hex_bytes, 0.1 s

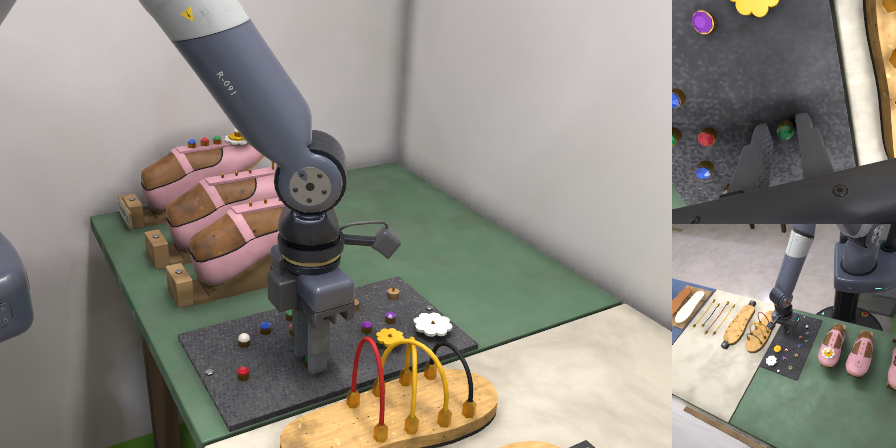R -17 485 647, 0 100 0, 49 0 -87, 24. Camera 508, 1 44 90, 100 -2 0

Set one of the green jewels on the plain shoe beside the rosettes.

8007FB7FF7F580480EC92
